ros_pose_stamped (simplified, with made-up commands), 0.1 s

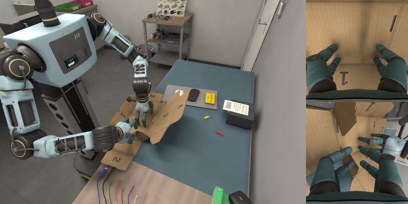R 428 -126 880, -2 72 -69, -2 69 72, 14, tips 19 -17 128, 19 14 128, -19 15 128, -19 -14 128. L 426 15 816, 0 0 -100, -4 100 0, 84, tips 18 50 131, 19 -50 131, -19 -50 131, -19 50 131. Base. Camera 725 -505 1467, -32 67 -67, 92 38 -6
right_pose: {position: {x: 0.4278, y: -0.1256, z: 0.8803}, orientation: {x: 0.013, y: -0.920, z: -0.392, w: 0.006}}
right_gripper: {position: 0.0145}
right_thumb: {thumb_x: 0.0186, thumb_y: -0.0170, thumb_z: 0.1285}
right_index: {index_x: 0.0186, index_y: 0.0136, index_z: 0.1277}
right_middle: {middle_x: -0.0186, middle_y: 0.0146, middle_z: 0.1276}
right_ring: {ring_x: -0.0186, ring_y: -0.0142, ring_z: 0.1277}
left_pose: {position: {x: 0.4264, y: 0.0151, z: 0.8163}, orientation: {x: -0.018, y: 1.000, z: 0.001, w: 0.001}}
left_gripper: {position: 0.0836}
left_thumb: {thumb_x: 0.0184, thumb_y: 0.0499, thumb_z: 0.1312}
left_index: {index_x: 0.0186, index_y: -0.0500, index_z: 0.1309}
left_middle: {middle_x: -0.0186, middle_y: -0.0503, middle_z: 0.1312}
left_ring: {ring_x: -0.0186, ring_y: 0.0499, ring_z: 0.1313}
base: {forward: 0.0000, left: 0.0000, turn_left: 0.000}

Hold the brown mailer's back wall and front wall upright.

right_pose: {position: {x: 0.4286, y: -0.1250, z: 0.8739}, orientation: {x: 0.014, y: -0.955, z: -0.296, w: 0.005}}
right_gripper: {position: 0.0302}
right_thumb: {thumb_x: 0.0186, thumb_y: -0.0235, thumb_z: 0.1315}
right_index: {index_x: 0.0186, index_y: 0.0230, index_z: 0.1313}
right_middle: {middle_x: -0.0186, middle_y: 0.0234, middle_z: 0.1312}
right_ring: {ring_x: -0.0186, ring_y: -0.0232, ring_z: 0.1315}
left_pose: {position: {x: 0.4260, y: 0.0158, z: 0.8080}, orientation: {x: -0.015, y: 1.000, z: 0.001, w: 0.000}}
left_gripper: {position: 0.0820}
left_thumb: {thumb_x: 0.0178, thumb_y: 0.0498, thumb_z: 0.1319}
left_index: {index_x: 0.0186, index_y: -0.0487, index_z: 0.1319}
left_middle: {middle_x: -0.0186, middle_y: -0.0497, middle_z: 0.1311}
left_ring: {ring_x: -0.0186, ring_y: 0.0496, ring_z: 0.1312}
